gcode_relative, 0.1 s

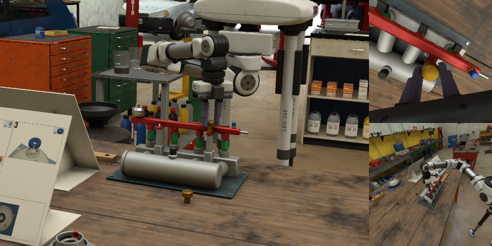R 707 14 176, 0 0 -100, -65 76 0, 27. Base. Camera 2263 426 575, -92 -29 -24, -31 95 4

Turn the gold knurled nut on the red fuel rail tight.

G91 G1 X0.4 Y0.0 Z0.2 A0.1 B0.1 C-11.4 S0.5
